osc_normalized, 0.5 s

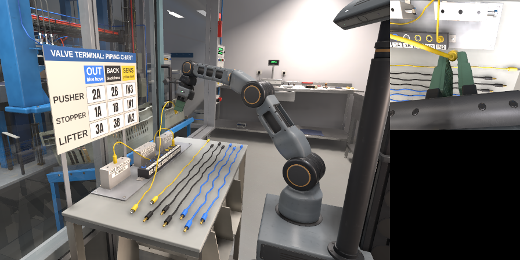R 609 -168 213, 31 7 -95, 23 -97 0, 11. Base. Camera 139 861 408, 34 -90 -26, -93 -36 1

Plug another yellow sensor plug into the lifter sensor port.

[0.333, -0.002, -0.388, 0.043, -0.292, -0.301, 1.00, 0.000, 0.000, 0.000]
